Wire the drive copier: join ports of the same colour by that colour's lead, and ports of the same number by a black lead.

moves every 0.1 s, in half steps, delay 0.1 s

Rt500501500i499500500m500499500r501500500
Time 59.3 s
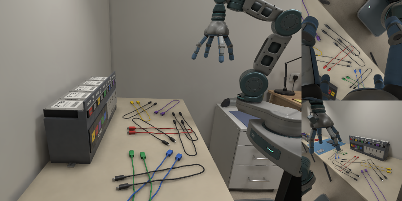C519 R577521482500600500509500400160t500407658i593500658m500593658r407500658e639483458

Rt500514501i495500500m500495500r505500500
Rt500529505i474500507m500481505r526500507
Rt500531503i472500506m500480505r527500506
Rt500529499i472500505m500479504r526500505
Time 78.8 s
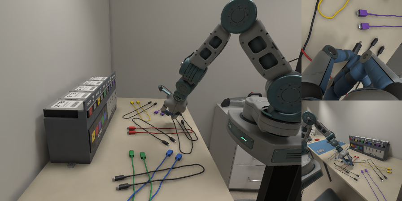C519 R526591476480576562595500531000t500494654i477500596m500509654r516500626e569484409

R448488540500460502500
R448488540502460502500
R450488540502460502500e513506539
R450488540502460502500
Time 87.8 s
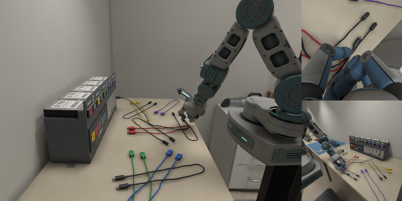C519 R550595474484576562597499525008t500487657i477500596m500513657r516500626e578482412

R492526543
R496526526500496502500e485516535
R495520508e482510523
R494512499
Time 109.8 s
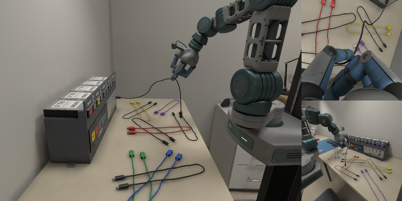C519 R529548476454587518536500593000t500493656i477500596m500511656r516500626e586469403

R457530534500490500500
R457532538500490502500
R459534535500490502500
R462536527502486500500
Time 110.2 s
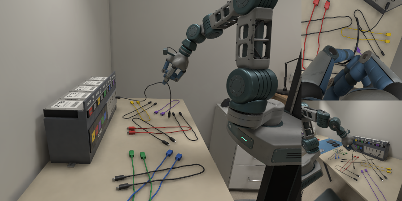C519 R520555483453587514529501596000t500493656i477500596m500511656r516500626e580470417

R473538508502482500500
R487540489500480502500
R500538474500480502500
R505536466500480500500
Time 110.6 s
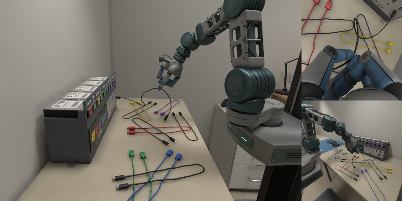C519 R516563482451587507515500599000t500493656i477500596m500511656r516500626e577472423

R507536462500482500500
R507536460500482500500
R507536460500484500500
R508536459500484500500
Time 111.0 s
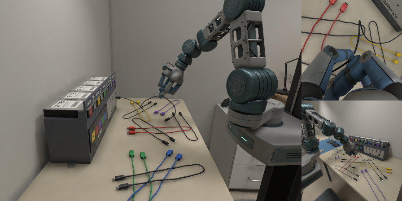C519 R518571474451587501502500600000t500493656i477500596m500511656r516500626e577473424

R508536459500484500500
R508538459500486500500
R507540460500486500500
R507540460500486500500
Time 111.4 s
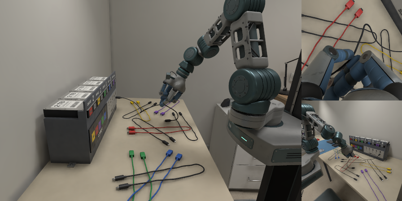C519 R519579465451587495490500600000t500493656i477500596m500511656r516500626e578474424

R505540462500488500500
R505542462500490500500
R503542466500490500500
R503542466500490500500
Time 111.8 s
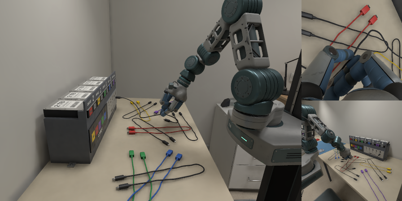C519 R520588457451587491482500598000t500493656i477500596m500511656r516500626e577476427

R503544464500490500500e495518512
R503544466500492500500e495520512
R503540470500492498500
R502532476500494498500
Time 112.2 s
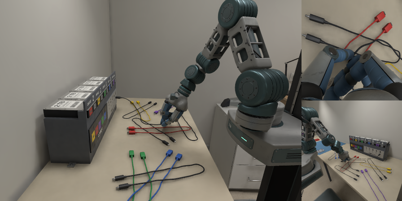C519 R521597450452587488475500597000t500493656i477500596m500511656r516500626e575480430

R501520484500496500500
hold
hold
hold
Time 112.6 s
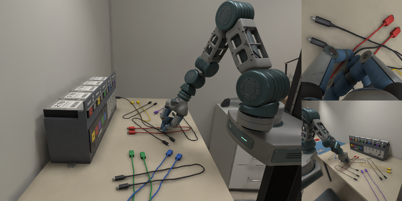C519 R521600448452587487474500596000t500493656i477500596m500511656r516500626e574481431

Rt500493501m500503501
hold
hold
hold
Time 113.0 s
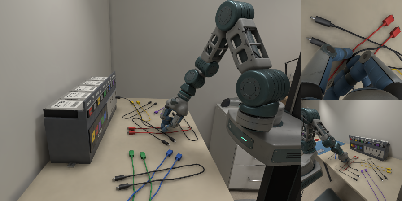C519 R521600447452587487474500597008t500487657i477500596m500513657r516500626e574481431

Rm500500501
hold
hold
hold
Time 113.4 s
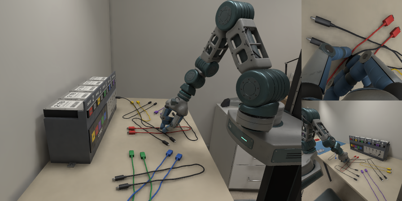C519 R521600448452587487474500597009t500486657i477500596m500514658r516500626e574481431

hold
R506466503
R512436503500502500500
R513442507500514502500
R511468511498528502500
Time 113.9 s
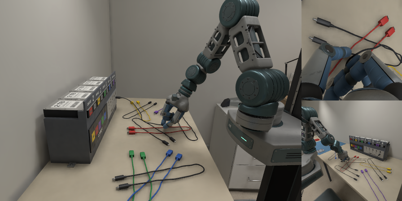C519 R522591448452587488476499597009t500486657i477500596m500514658r516500626e579476424

R509490513498536504500
R507500513500538504500
R507504513500540504500
R507502513500540504500e514500479
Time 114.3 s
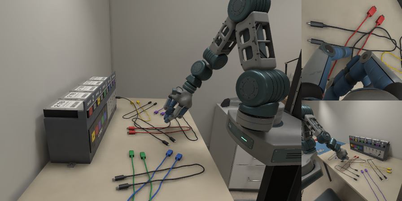C519 R524589451448585501502500600009t500486657i477500596m500514658r516500626e581474420

R507502513502538504500e516502475
R507502511502538504500e514500475
R505504512502540502500e508500475
R505504512502540502500e504500476
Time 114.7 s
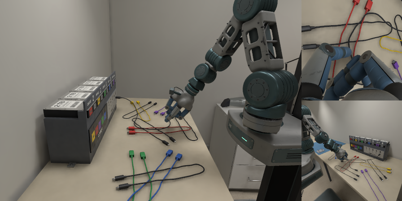C519 R526590454448584516530501595009t500486657i477500596m500514658r516500626e584474415

R505504510502540504500e500500478
R505502512502540504500e498502478
R505504512502538502500e496504478
R505502512504538502500e492506477
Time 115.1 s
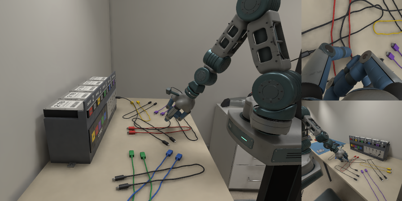C519 R527590457453582532557501582009t500486657i477500596m500514658r516500626e583475410

R505502512504540502500
R503504512504540502500
R503506512504540502500e475512482
R505504512504540502500e477516482
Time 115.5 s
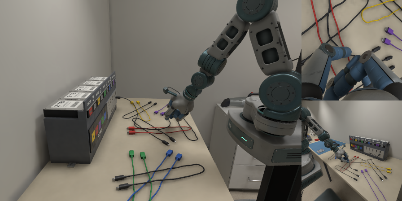C519 R528591460462581546578500563009t500486657i477500596m500514658r516500626e579477407

R505502512504540502500
R503504514504540500500
R501504514504540500500
R503504514504540500500
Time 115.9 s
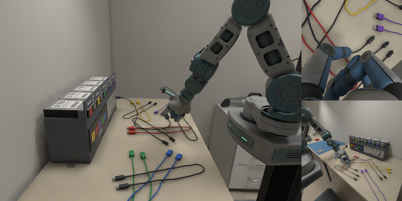C519 R529592464476579557592500538009t500486657i477500596m500514658r516500626e572480404

R503504514504540500500
R503504512504538500500
R503502510504530500500
R501502508502520500500
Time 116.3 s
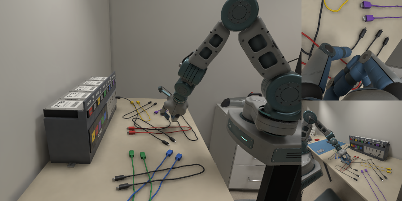C519 R530592466493577563599500511009t500486657i477500596m500514658r516500626e564484403

R500502504500510500500
hold
hold
R500508520500492500500
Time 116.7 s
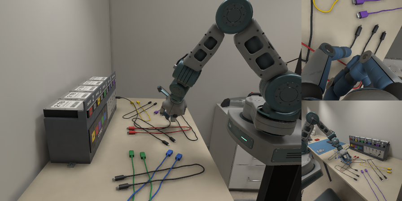C519 R530593467497577564600501504009t500486657i477500596m500514658r516500626e563484403

R498518542500482500500
R499524554500476500500
R499524554502476500500
R500526548502480500500
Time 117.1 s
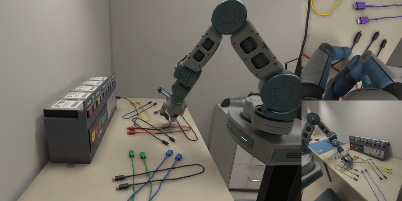C519 R530597476489577563599500517009t500486657i477500596m500514658r516500626e562486412

R499530540500484500500
R498530528
R499526516500496500500
R497516506
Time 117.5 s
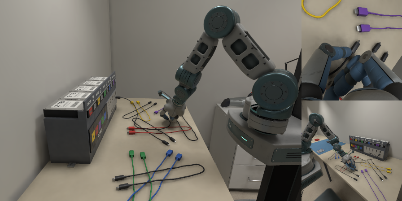C519 R529603483484577562597500526009t500486657i477500596m500514658r516500626e559489419

hold
Rt500500501m500502501
Rm500503501
Rt500509498m500490495
Rt500527485m500479487
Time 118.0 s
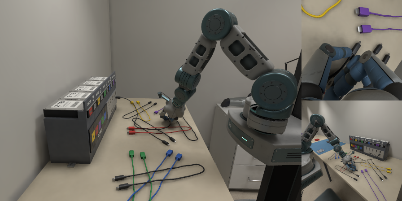C519 R529603484483576563596500526007t500487657i477500596m500513657r516500626e559490420

Rt500527484
Rm500484489
hold
hold
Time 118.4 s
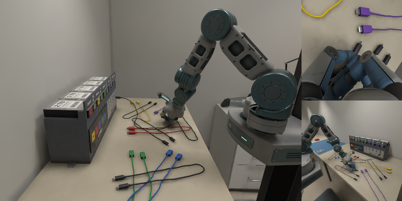C519 R529604484483576563596500526000t500496654i477500596m500510655r516500626e559490420

hold
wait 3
R504478496e521484486
R505456492
R503448488
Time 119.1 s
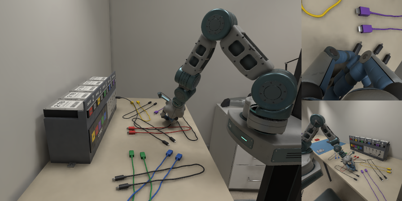C519 R529601484483576562596499526000t500498654i477500596m500511655r516500626e562487417

R503458486
R501476492
hold
hold
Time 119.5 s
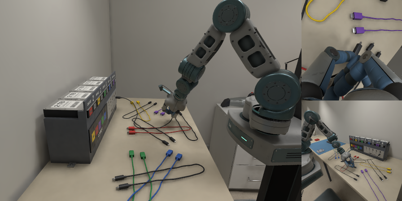C519 R530593481483576562596500526000t500498654i477500596m500511655r516500626e566483414

hold
hold
R500476520500490500500
R501450540502480502500
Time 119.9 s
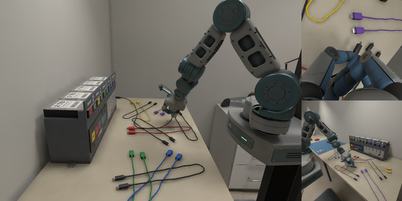C519 R530593482483577562596499527000t500498654i477500596m500511655r516500626e567482414

R501430556502472502500
R501422562502468502500
R498418566502466502500
R498420566502466502500
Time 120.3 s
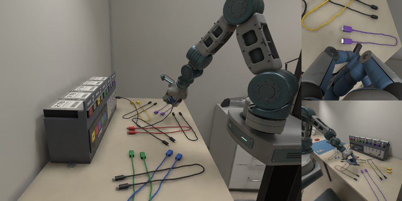C519 R529578493470575558589500546000t500498654i477500596m500511655r516500626e578475416

R493422562502464502500
R485426553502464502500
R476434542502464502500
R467446529500464502500e489498531
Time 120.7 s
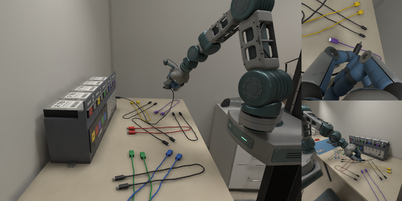C519 R527562505455574550574500567000t500498654i477500596m500511655r516500626e582474420

R457458514500462502500e483500535
R446468501502462502500
R435478484502464504500
R426488471500464504500
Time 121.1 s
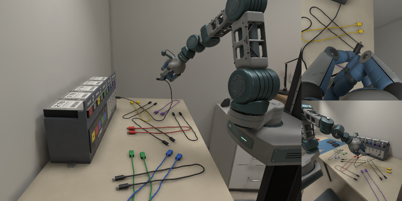C519 R517553507443573536553500585000t500498654i477500596m500511655r516500626e578474426

R417500463500464502500
R414508454500466502500
R414510448500468504500
R414510446500470504500
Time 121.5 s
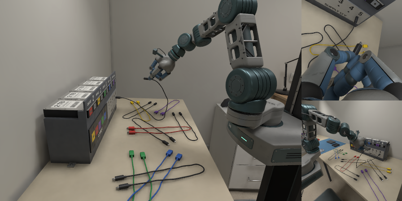C519 R499554498434573520529501596000t500498654i477500596m500511655r516500626e573477432

R414512452500470502500
R415510458500474502500
R418510473500480502500
R423508483500488502500
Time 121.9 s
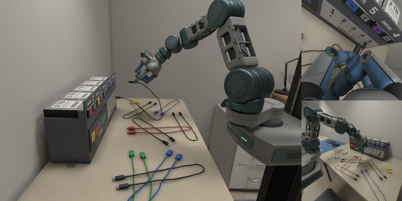C519 R480556488431572506510501600000t500498654i477500596m500511655r516500626e564481437

R436508494500494502500
R452506500
R476502502
hold
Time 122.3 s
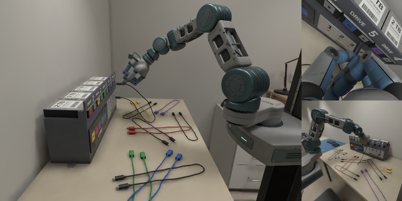C519 R468557487430572503505501600000t500498654i477500596m500511655r516500626e558484440

Re502506496
hold
R500500500
hold
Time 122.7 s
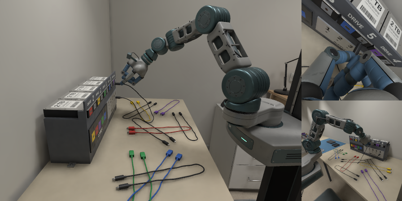C519 R467557487430571503505501600000t500498654i477500596m500511655r516500626e558484440

R496502502
R492508503502498498500
R488510505
R488510505
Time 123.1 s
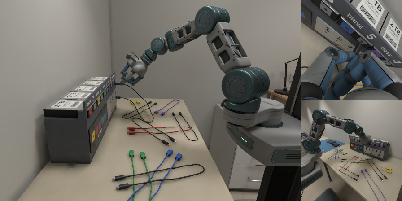C519 R466559487431572503504500600000t500498654i477500596m500511655r516500626e557485441

R490506503
hold
hold
hold
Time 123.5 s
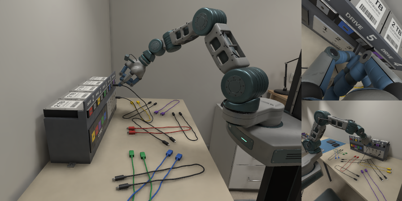C519 R465560488431572503504500600000t500498654i477500596m500511655r516500626e556486441

R496500500
R494498499
R488498497
R482500494
R477500492
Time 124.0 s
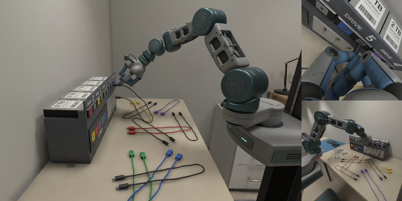C519 R464559488431572503505500600000t500498654i477500596m500511655r516500626e555486441

R473500490
R475502490
hold
R483500490
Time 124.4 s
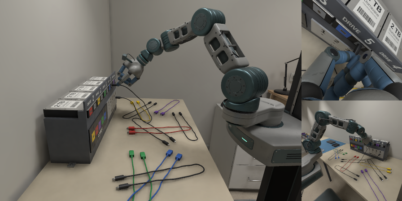C519 R463559488431572504506500600000t500498654i477500596m500511655r516500626e555486441

hold
hold
R494500495i500500501r502500497
R504500500m500488494
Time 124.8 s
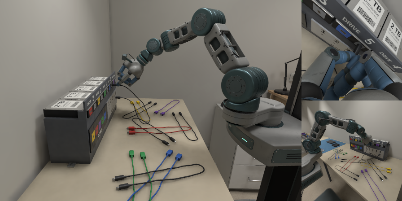C519 R463559488431572504506500600000t500498654i477500596m500512655r516500626e555486441

R506500503
Rm500488494
hold
R504500502
